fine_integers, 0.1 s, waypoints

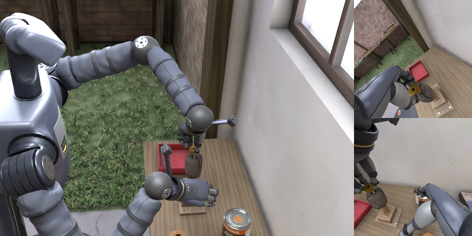R 502 -114 207, 7 61 -79, 99 -11 0, 96, tips 15 -12 123, 21 106 124, 4 106 125, -13 107 122, -28 104 102. L 531 35 247, 0 0 -100, -2 -100 0, 24, tips 15 -27 124, 21 -65 125, 4 -67 125, -12 -61 122, -28 -62 110. Base. Camera 294 -1014 1117, 13 81 -57, 99 -13 4
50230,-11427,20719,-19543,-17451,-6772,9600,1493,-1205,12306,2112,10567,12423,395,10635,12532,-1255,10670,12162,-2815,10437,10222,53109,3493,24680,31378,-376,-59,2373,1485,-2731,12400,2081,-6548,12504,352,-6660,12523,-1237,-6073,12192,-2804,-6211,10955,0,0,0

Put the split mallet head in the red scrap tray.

50228,-11388,20800,-19493,-17421,-6876,9600,1492,-1201,12307,2112,10562,12425,393,10631,12533,-1256,10666,12164,-2815,10434,10224,53136,3602,25239,31379,-384,-62,903,1646,-3964,12106,2039,-5846,12316,397,-6231,12384,-1238,-6066,12194,-2798,-6207,10957,18,-1,-4
